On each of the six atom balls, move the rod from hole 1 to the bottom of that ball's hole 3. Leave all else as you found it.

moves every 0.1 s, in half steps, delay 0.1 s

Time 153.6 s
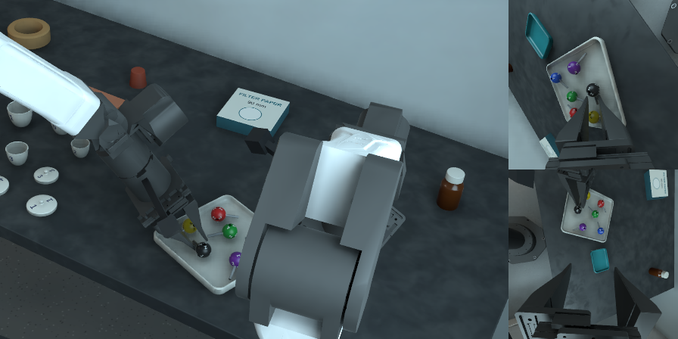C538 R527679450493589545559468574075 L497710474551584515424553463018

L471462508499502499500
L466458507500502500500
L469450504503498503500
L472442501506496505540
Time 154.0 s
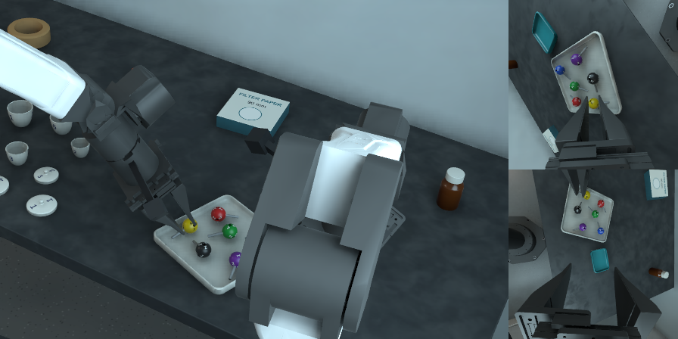C538 R527679450493589545559468574075 L492704476551584516424553464018

L459436503509494508540
L441436502510494510540
L426436497510492510520
L421438494510492510500
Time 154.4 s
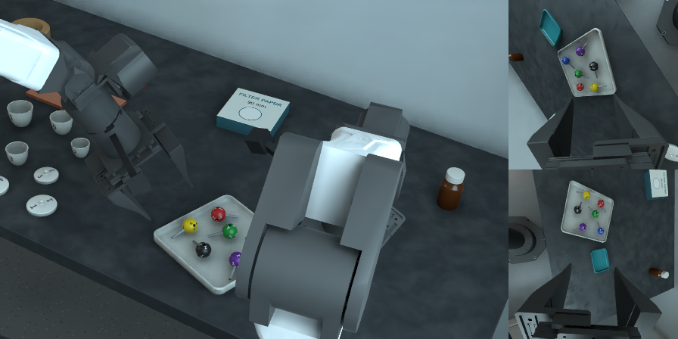C538 R527680450493589545559468574075 L484692476547586522423552464075

L431446495509494508500
L448460497507496507500
L470478500
hold
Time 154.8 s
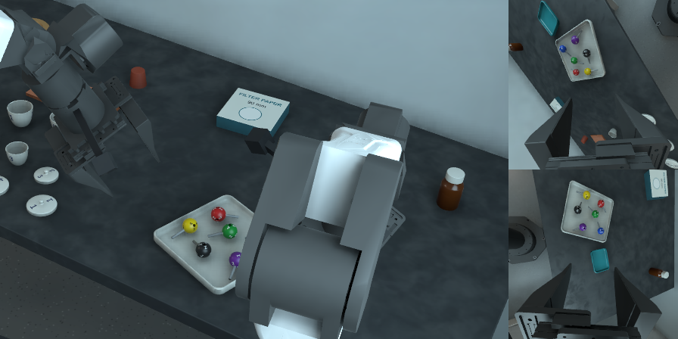C538 R527680450493589545559468574075 L473682475542586528422551463075

hold
L496500499
hold
hold
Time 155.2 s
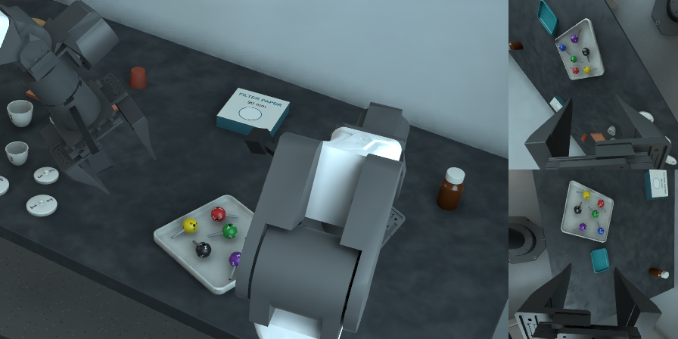C538 R527680450493589545559468574075 L472682475542586529422551463075

hold
hold
hold
hold
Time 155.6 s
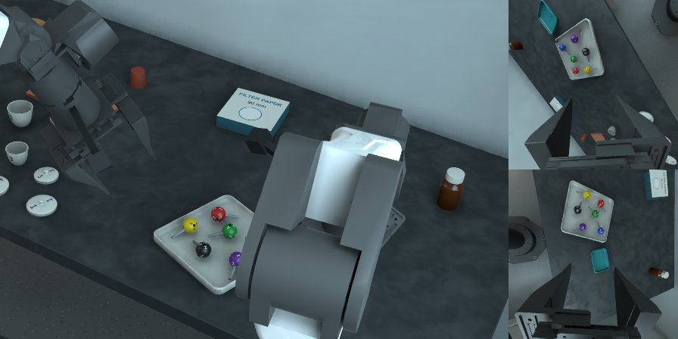C538 R527680450493589545559468574075 L472682475542586529422551463075

done
